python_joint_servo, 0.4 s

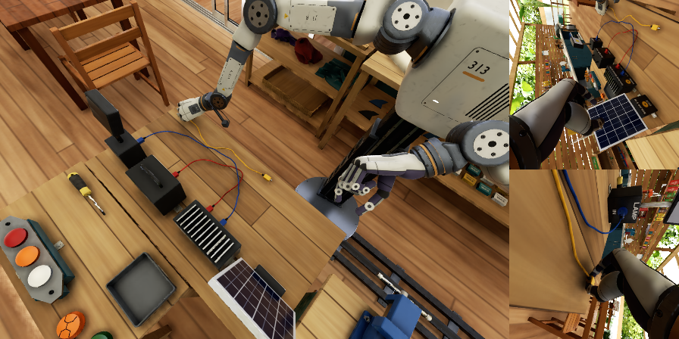R joints 47 80 -121 68 -12 -37 104, 266 -806 14, -25 -68 -69, 94 -34 -1, 5, tips 15 31 124, 16 59 125, 6 43 71, -10 40 63, -21 39 57. L joints 86 12 -83 115 45 -66 -4, 477 -139 372, 71 -1 -70, 9 99 9, 18, tips 15 -24 124, 15 -70 126, 7 -44 74, -10 -40 66, -21 -39 60. Torso joints 863. Base. Camera 737 -257 791, -45 -18 -87, -51 85 9
right.servo_j([0.819, 1.393, -2.114, 1.187, -0.210, -0.651, 1.819])
right.gripper.move(0.005)
right.move_thumb(0.015, 0.031, 0.124)
right.move_index(0.016, 0.059, 0.125)
right.move_middle(0.006, 0.043, 0.071)
right.move_ring(-0.010, 0.040, 0.063)
right.move_little(-0.021, 0.039, 0.057)
left.servo_j([1.497, 0.216, -1.455, 2.003, 0.793, -1.154, -0.070])
left.gripper.move(0.018)
left.move_thumb(0.015, -0.024, 0.124)
left.move_index(0.015, -0.070, 0.126)
left.move_middle(0.007, -0.044, 0.074)
left.move_ring(-0.010, -0.040, 0.066)
left.move_little(-0.021, -0.039, 0.060)
torso.move(0.863)
base.move(0.000, 0.000, 0.000)

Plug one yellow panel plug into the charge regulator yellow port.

right.servo_j([0.825, 1.401, -2.112, 1.200, -0.206, -0.656, 1.807])
right.gripper.move(0.000)
right.move_thumb(0.016, 0.039, 0.122)
right.move_index(0.017, 0.051, 0.122)
right.move_middle(0.007, 0.044, 0.066)
right.move_ring(-0.010, 0.040, 0.058)
right.move_little(-0.021, 0.040, 0.053)
left.servo_j([1.498, 0.216, -1.455, 2.004, 0.793, -1.154, -0.070])
left.move_thumb(0.016, -0.023, 0.124)
left.move_middle(0.006, -0.044, 0.073)
left.move_ring(-0.010, -0.041, 0.066)
